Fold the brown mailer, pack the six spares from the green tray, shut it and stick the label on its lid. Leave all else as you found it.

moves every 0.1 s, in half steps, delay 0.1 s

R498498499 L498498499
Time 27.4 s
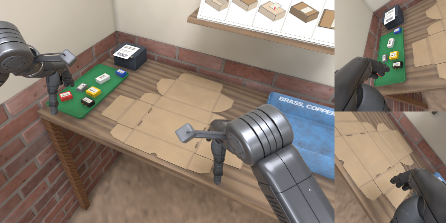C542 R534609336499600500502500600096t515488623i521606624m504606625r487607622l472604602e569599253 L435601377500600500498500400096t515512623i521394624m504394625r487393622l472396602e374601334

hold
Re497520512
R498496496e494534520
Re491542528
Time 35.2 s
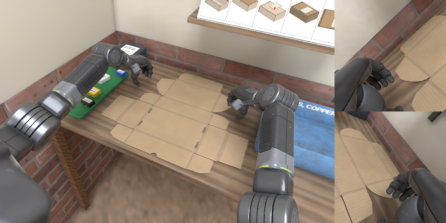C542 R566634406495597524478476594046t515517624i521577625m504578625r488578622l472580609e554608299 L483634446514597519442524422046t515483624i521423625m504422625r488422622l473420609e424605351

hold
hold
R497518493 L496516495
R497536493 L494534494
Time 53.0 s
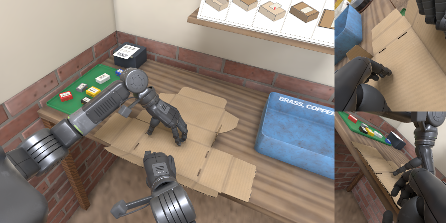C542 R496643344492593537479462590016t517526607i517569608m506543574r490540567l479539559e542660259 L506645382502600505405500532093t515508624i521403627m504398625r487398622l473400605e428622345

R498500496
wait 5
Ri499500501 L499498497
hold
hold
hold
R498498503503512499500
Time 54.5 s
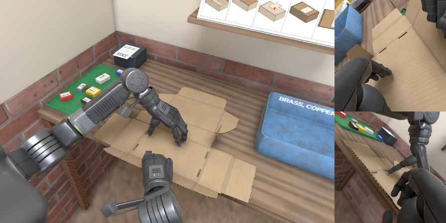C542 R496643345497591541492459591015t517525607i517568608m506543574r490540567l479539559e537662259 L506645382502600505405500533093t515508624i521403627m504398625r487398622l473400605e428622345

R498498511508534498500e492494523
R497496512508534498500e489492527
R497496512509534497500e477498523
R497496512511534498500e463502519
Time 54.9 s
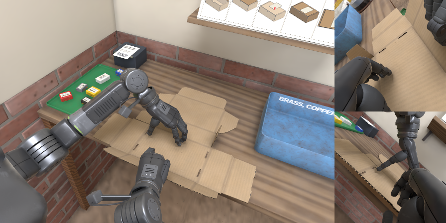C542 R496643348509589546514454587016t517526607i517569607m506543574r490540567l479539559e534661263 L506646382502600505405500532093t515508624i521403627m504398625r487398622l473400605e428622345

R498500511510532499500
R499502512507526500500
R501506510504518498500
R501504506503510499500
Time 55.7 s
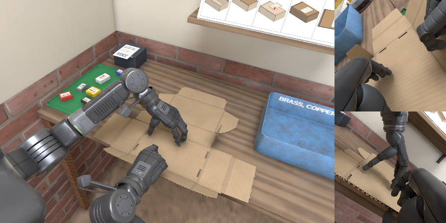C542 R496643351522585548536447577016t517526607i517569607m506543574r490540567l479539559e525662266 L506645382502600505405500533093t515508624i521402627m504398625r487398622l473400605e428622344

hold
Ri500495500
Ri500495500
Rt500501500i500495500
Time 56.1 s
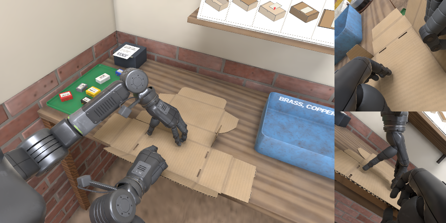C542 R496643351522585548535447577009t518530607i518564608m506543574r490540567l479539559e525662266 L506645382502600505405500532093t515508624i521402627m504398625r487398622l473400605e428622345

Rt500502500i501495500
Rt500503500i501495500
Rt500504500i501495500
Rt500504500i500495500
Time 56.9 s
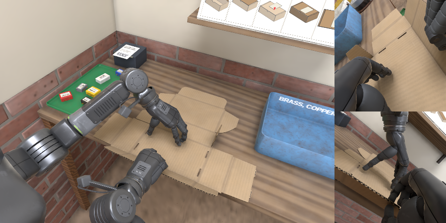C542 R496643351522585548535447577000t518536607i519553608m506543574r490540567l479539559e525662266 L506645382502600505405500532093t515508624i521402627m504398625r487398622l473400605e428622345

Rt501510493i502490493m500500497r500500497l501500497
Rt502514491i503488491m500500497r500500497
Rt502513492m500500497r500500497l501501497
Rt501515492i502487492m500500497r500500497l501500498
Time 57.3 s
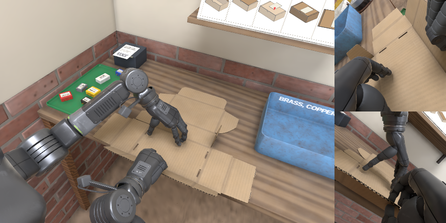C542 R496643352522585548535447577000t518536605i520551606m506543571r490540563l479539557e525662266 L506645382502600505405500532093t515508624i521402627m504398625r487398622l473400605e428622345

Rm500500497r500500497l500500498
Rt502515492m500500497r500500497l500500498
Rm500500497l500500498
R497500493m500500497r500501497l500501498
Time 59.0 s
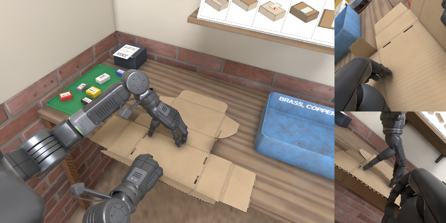C542 R494643347522585549535447577000t518536606i519552607m506545563r490542556l478542550e523664264 L507647382502600505406500534093t515508624i521402627m504398625r487398622l473400605e428622344

R499496504498484499500t500498500i500502500 L502512497500504500500i500495499
R502490508500470500500t500497500i500503500 L499514497i501494498
R503486509499462502500t500492501i499511500m500499504r500499502l501498502e558488496 Li501494498
R504484512499460502500t499488499i498514500m500499506r500499506l501498505e563482499 L499514497i501496498
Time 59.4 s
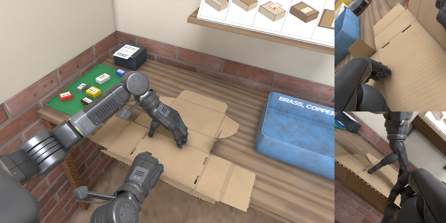C542 R494642348516585550524447582002t518533606i519555607m506545563r490542556l478542551e527663263 L507648382504600505407502536095t516509624i521399626m503399625r487398622l473400605e429622344

R504486512499460502500t499488500m500500506r500499505l500499504e563480499 L499516497t499499500i500499499
R502486511497460501500t499490500m500500506l500499503e564476497 Li500501501m501498501
R502486511497460501500t499497500m500500505r500500502l500500503e563472499 L497518498t499498501m501497501
R504486515499460502500t500502500m500499504r500500502l500500503e561468502 Lt499497501
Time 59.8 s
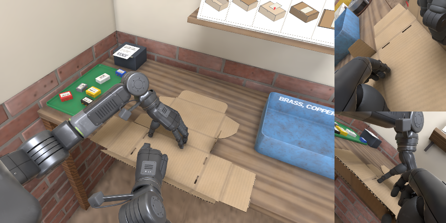C542 R493640350501586551500449586022t517519607i518568607m506544571r490541561l478539555e540659263 L507648382504600505407502536096t516510624i521397625m504400625r487398622l473400605e429623344

R510486524497468501500t499504499r500500502l500500503 L497520498499500504500m501496501
R518484538497478501500t499504499m500500501r500500502 Lt499497501
R525490553497488501500t499503499r500500502
R531498562497494501500r500500502l501500501 Lt499496501m501495501
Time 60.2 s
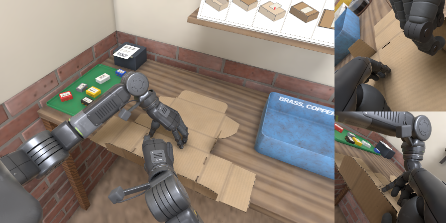C542 R495638356490587548483451585019t517522606i518568607m506543574r490541564l478539558e550652266 L507648382504600505407502536096t515509624i521397625m504400625r487398622l473400605e428623344

R529510561496498499500t499503500
R525518553r500500501
R515514532
R508506513t498501500 Lt498496501m500495501
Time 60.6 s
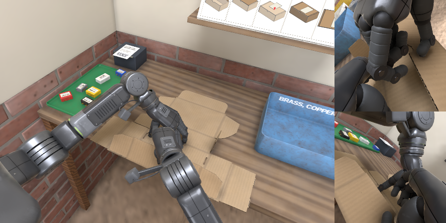C542 R500640367490588546481453586017t518524606i518568607m506543574r490541565l479539559e553648270 L507648382504600505407502536096t515509624i521398625m504399625r487398622l473400605e428623344

hold
hold
R491478467498502499500t497500500
R482454433494502498500t496496500i499504500 Lt500497501
R496442416486500496500t495490503i498509500 Lm501496500
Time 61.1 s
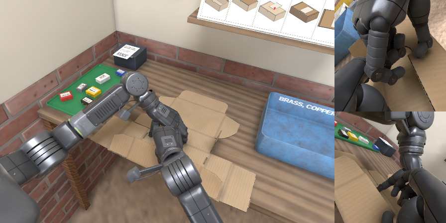C542 R500638366490588546481453586017t517524606i518568607m506543574r490541566l479539559e553648270 L507648382505600505407503536096t514508624i521398625m504398625r487398622l473400605e428623344

R524450422482500495500t496490503
R555468426483500496500t499493502
R578488427487500498500t502500499i500502500
R591498426491500499500t503502498
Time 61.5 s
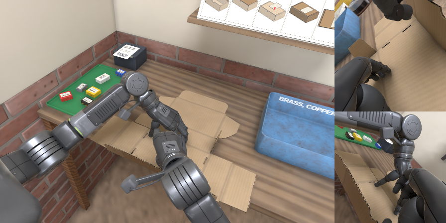C542 R504629349492592537481462590031t512514609i516577608m506543574r490541566l479539559e559644270 L507648382504600505407502536096t515508624i521398625m504398625r487398622l473400605e428623344

R591500429494500498500e571474401
R590504430494500498500e566466390 Lt500496501
R582512439494500498500
R559538465494500498500
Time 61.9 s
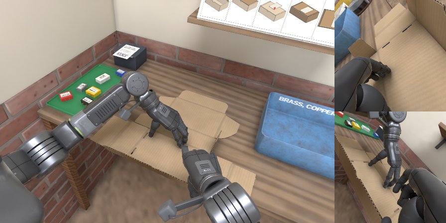C542 R523629334493594533480466592030t516516607i516577608m506543574r490541566l479539559e573639249 L507648382504600505407502536096t515508624i521398625m504398625r487398622l473400605e428623344

R539564495
R527566525497494501500
R521550543500488500500
R519520558500478500500
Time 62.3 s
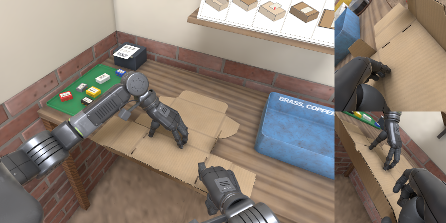C542 R532640332493595530479469593030t516516607i516577608m506543574r490541566l479539559e576638235 L507648382504600505407502536096t514508624i521398625m504398625r487398622l473400605e428623344

R515496563500468500500 Lt501496501m501497501
R509484559500462500500
R498488547500460500500t500501500 Li499501500
R487490537502460501500
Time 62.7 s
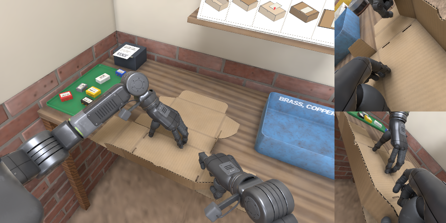C542 R535641343487595528460469587030t516516607i516577608m506543574r490541566l479539559e576636244 L507648382504600505407502536096t515509624i521398625m504398625r487398622l473400605e428623344

R480492530503460499500
R474494524501460498500 Lm500496501
R472494520500460500500
R467492514500460500500
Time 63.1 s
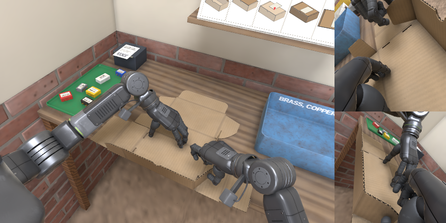C542 R532640350480595524437469571029t516516607i516577608m506543574r490541566l479539559e574634255 L507648382504600505407502536095t515509624i521399625m504398625r487398622l473400605e428623344

R461490508500462500500 Lt501495501
R452490499500462500500
R444492494500460500500
R435498483500464500500t500500499
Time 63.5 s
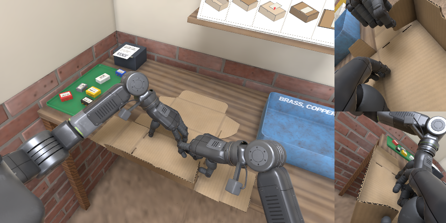C542 R524639351474595517420469551029t516516607i516577608m506543574r490541566l479539559e571633266 L507648382504600505407502536095t515509624i520399625m504398625r487398622l473400605e428623344

R430504475500468500500
R438510470500478500500
R456512473500488500500
R476508482499494502500
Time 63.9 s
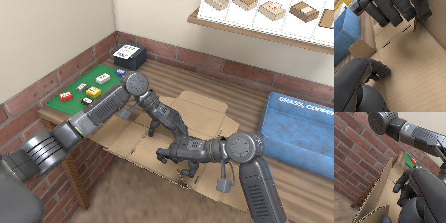C542 R510639347471595511410469531029t516517607i516577608m506543574r490541566l479539559e567634271 L507648382504600505407502536095t515508624i520399625m504398626r487398622l473400605e428623344

R496498495499500502500
R523478513500510500500 Lt500495502m500497500
R543458522500522500500
R550444522500528500500
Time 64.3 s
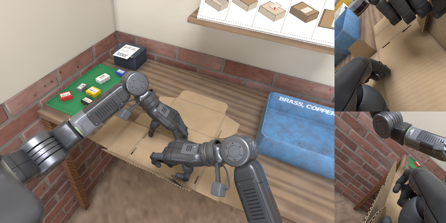C542 R509639346471595511410469532029t516517607i516577608m506543574r490541566l479539559e566635270 L507648382504600505407502536095t515508624i520399625m504398625r487398622l473400605e428623344

R544444513500530500500
R539442507500530500500
R534446503500528500500t500499500
R521464502500518500500
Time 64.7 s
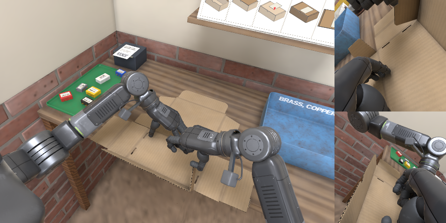C542 R518628349473595516419469550029t516517607i516577608m506543574r490541566l479539559e571629269 L507648382504600505407502536095t515508624i520399625m504398625r487398622l473400605e428623344

hold
hold
Lt501494502m500498501
hold
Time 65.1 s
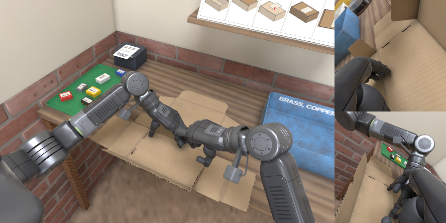C542 R521623349475595518423469556029t516516607i516577608m506543574r490541566l479539559e573627268 L507648382504600505407502536095t515508624i520399625m504398625r487398622l473400605e428623344

Li501499500
R507498493500506500500
R530496477502518501500 Lt501495501
R552496462503530502500
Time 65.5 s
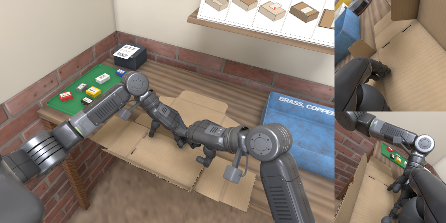C542 R522623349475595519424469557029t516516607i516577608m506543574r490541566l479539559e573627268 L507648382504600505407502536095t515508624i521398625m504398625r487398622l473400605e428623344

R562496455505536503500
R557498454505536503500
R555500457503536502500
R554506459505534503500
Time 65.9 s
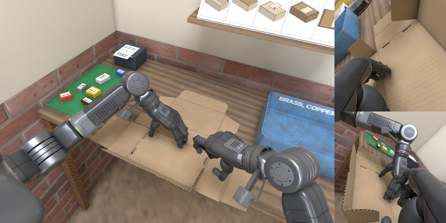C542 R533623341478594527440465572029t516516607i516577608m506543574r490541566l479539559e580628251 L507648382504600505407502536096t515508624i521398625m504398625r487398622l473400605e428623344

R551518460505534503500
R546532461507534504500
R538546461508534503500e494504397
R533560465508534503500
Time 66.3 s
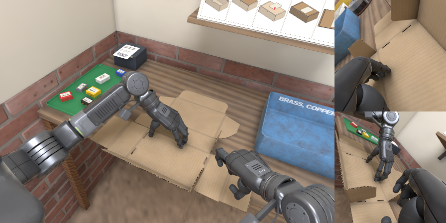C542 R544626333484592536461461583029t516516607i516577608m506543574r490541566l479539559e583627231 L507648382504600505407502536096t515508624i521398625m504398625r487398622l473400605e428623344

R527572467509532504500
R522576474508526503500
R516578480506520502500
R509572489503514499500
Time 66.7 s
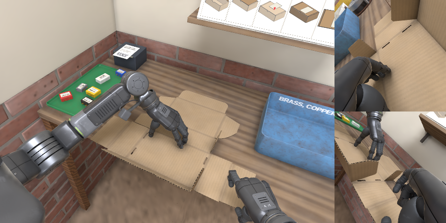C542 R551640326490589545481454587029t516516607i516577608m506543574r490541566l479539559e577631212 L507648382504600505407502536096t515508624i521398625m504398625r487398622l473400605e428623344

R505570496
R506556509 Lt502494502
R513530528500500500500
R520506545
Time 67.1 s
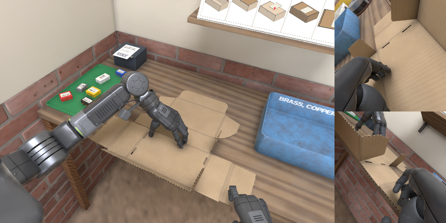C542 R553654325493588546486453587029t516516607i516577608m506543574r490541566l479539559e571637207 L507648382504600505407502536096t515508624i521398625m504398625r487398622l473400605e428623344

R523494552
R520488545
R510474524
R502460508
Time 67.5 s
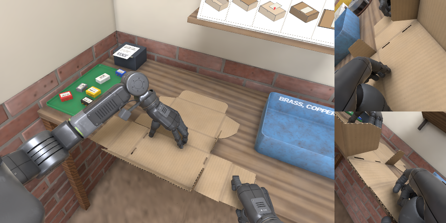C542 R557654335493588547486453587029t516516607i516577608m506543574r490541566l479539559e573639216 L507648382504600505407502536095t515508624i521398625m504398625r487398622l473400605e428623344

R496452502
R492446504
R484438509e507496529
R478432512
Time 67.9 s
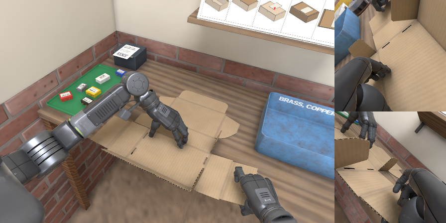C542 R557645336493588547486453587030t516516607i516577608m506543574r490541566l479539559e575636219 L507648382504600505407502536095t515508624i521398625m504398625r487398622l473400605e428623344

R469430518t500501500 Lm501498501
R459430521
R451434527 Lt501495501
R443440531
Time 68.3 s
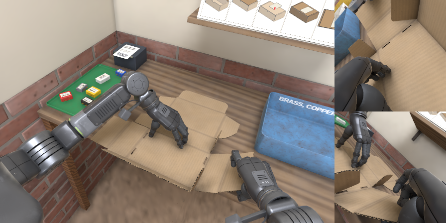C542 R551631339493588547486453587029t516516607i516577608m506543574r490541566l479539559e577636229 L507648382504600505407502536095t515508624i521398625m504398625r487398622l473400605e428623344

R438450535
R432460536
R429472537t501501499
R429482537 Lm500497501
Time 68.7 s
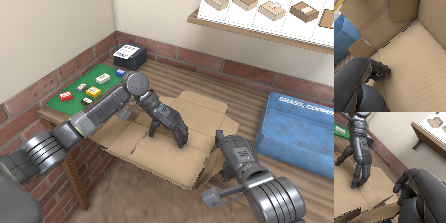C542 R539621346493588546486453587030t514516608i516577608m506544574r490541566l479539559e575636247 L507648382504600505407502536096t515508624i521398625m504398625r487398622l473400605e428623344

R429490534m500499500
R441496528t504503498
R466498515
R504500498t502500499
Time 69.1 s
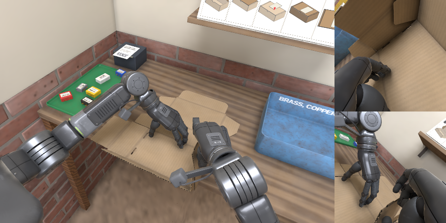C542 R525618353493588546486453587028t516517606i516577608m506543574r490541566l479539559e569638262 L507648382504600505407502536095t515508624i521398625m504398626r487398622l473400605e428623344

R551502471
R581510451
R588520444 Lm500498500
R574526436t500498500 Lt501496501
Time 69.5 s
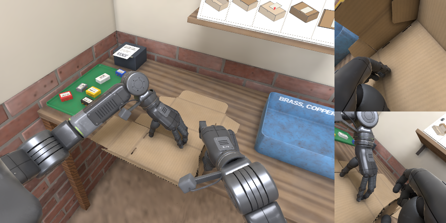C542 R533619348493588546486453587027t517518606i516577608m506543574r490541566l479539559e573637253 L507648382504600505407502536095t515508624i521398625m504398626r487398622l473400605e428623344

R550522423t499498500e523486380
R519504426496496499500e519478411 L490512501
R483476464488486497500t499499500e522466496 L472488505
R462456506482476495500t498495504i499504504 L457466514t501494501i500504500m500505500r500503500l500504502
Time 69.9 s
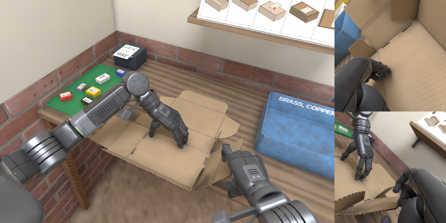C542 R544623334492588546485453587029t517517607i516577608m506543574r490541566l479539559e579634230 L507648382504600505407502536095t515507624i521398625m504397625r487398622l473400605e428622344

R456454530480470491500t499491511i499509513 L452452525500498500500t500492500i500510500m500512500r500509500l500509504
R457466539481468489500t499488516i499511517 L457458529498494499500t499491499i500511500m500512500r500511500l500510504
R464484546485468490500t500484513i500514512 L464474529497492498500t499492499i500510500m500512500r500511500l500511503
R470496555488468489500t499485507i500512505 L468486534497492498500t500492499i500511500m500512500r500511500l500511501
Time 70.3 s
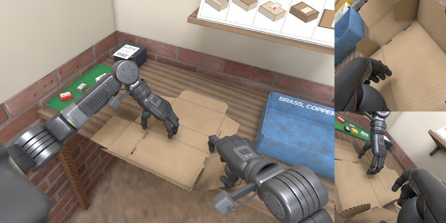C542 R536616338490594532466467588042t516508618i515587621m506543574r490541566l479539559e581626248 L499641386503600504406501535076t515497625i521407626m504406625r488406622l472408608e424620347

R475506563488468489500t502490502 L471492536497492498500t500489500i500511500m500512500r500511500l500505500
R474508567489468488500t500496500i500505499 L470494538497490498500t500499500i500505500m500502500r500506500
R474510567489466488500t499498500i500502500 L469498539498490496500t500488499i500504499m500503499r500505500l500502500
R475510565490466486500t499498500 L469498539498490496500t500501500i500501500m500501500r500501500l500501500
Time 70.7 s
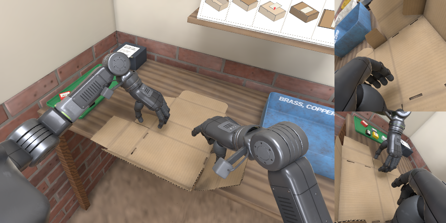C542 R531617350491597521444478580063t516494625i515600625m506543574r490541566l479539559e577622267 L493639394504600502404504528054t515488624i521419626m504419625r488419622l473417609e421617348

R475510565490468486500i500501500 L472496539498490496500t500496500i500503500m500505500r500503500l500503500
R475510565489470488500 L473496537497490498500t501491499i500507500
R476512564489470488500 L472496534497490498500t500499500i500501500m500501500l500501500
R479522556491472489500 L474496531498492496500t500501500i499500500m500501500
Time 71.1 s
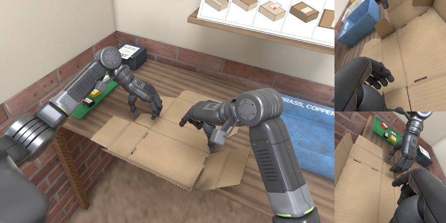C542 R526619364496599511425490566066t515492624i515602625m506543574r490541566l479539559e568616284 L487639402507600500403507521046t515483624i521423625m504422625r488421622l473420609e420613350

R483540544494478491500 L479498524498492496500i500498500
R488562528497486493500 L487498515
R494582513499492497500 L494496506
R498580503 L500496500
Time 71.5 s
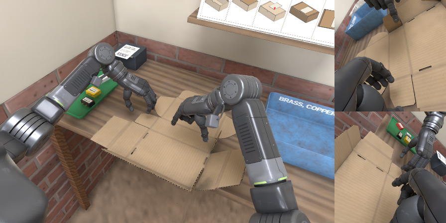C542 R523628373502600505415499553066t515492624i515602625m506543574r490541566l479539559e560613293 L483639408509600498402509516046t515484624i521423625m504423625r488422622l472420609e419610351

R501548498
L499498497
hold
hold
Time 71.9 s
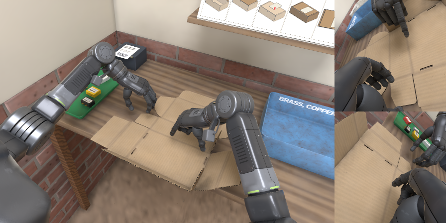C542 R523639374502600505414499551066t515492624i515602625m506543574r490541566l479539559e559618291 L483638408509600498402509516046t515484624i521423625m504423625r488422622l472420609e419609351

R498498499
hold
Li500499500
Lt500505501i499493501m500508497r500504499l500501500
Lt500515501i497483501m501525482r501521490l502512499
Lt500522500i495478499m501529466r502536470l505531487
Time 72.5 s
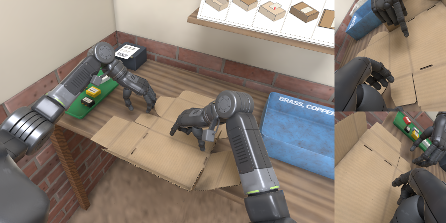C542 R523639374502600505414499552066t515492624i515602625m506543574r490541566l479539559e559618291 L483638408509600499402509516047t515485624i521421626m504424625r488423622l472420609e419610351

Lt500522498i495480497m502523456r502532453l507539466
Lt500515497i497488497m501511471r502517460l504527455
Lt500508498l502510468
Lm500500494l500500483
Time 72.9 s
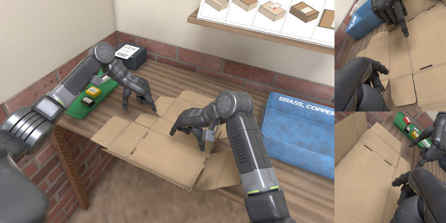C542 R523639374502600505414499552066t515492624i515602625m506543574r490541566l479539559e559618291 L483638408509600499402509516068t515509624i516396624m506456580r490461576l479461577e419610351

Lr500499495
hold
Ri501500500m500500502 Lr500500498l500500499
Rt500499500i503502500m499501515r500497507l500499503 Lr500500499
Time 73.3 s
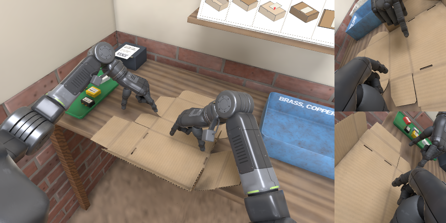C542 R523639374502600505414499552066t515492624i515602625m506543574r490541566l479539559e559618291 L483638408509600499402509516072t515513623i515395623m506456574r490460568l479461560e419610351

Rt500497500i504503500m498518538r499504532l501497517
Rt500497499i505504499m498550546r496533553l498514541
Rt500498499m499559533r495562547l492547545
Rm500538514r496555524l492563525
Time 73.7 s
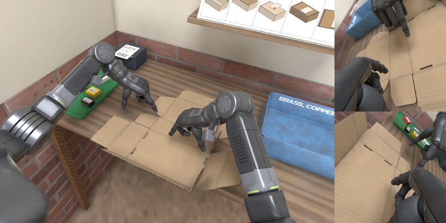C542 R523639374502600505414499552078t515489623i519603625m504560613r489544599l480537579e559618291 L483638408509600499402509516072t515513623i515395623m506456574r490460567l479461560e419610351

Rt500499500m500518501r501532503l494548503
Rm500508499r502515498l500522494
Rm500507499r502509498l501507497
Rl501504498
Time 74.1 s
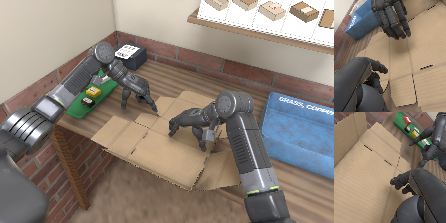C542 R523639374502600505414499551096t515488623i521603625m504602625r486601623l471599605e559618291 L483638408509600499402509516072t515513623i515395623m506456574r490460567l479461560e419610351

Rl500504498
Rr500501500
hold
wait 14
R499506497t500503501i500499500m500497500r500497500l500498501 L499508497t500492502i500509502
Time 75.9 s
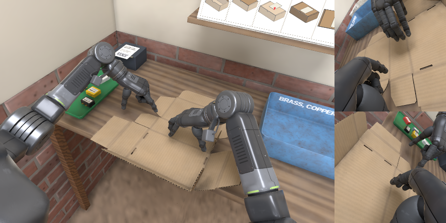C542 R523639374502600505414499552096t515488623i521603625m504606625r487607621l472605602e559618291 L483638408509600499402509516072t515513623i515395623m506456574r490460567l479461560e419610351

R499514497m500499500r500495500l500497502 L499520497t500486502i500515502
R499520497t500512503i500495501m500496500 L501528496t500485500i499517496
R501518498t500501500i501503499m500499500 L502526497t500488496i500513491
R501520498t500510502i501500500m500495500 L502524497t500490490i500511483
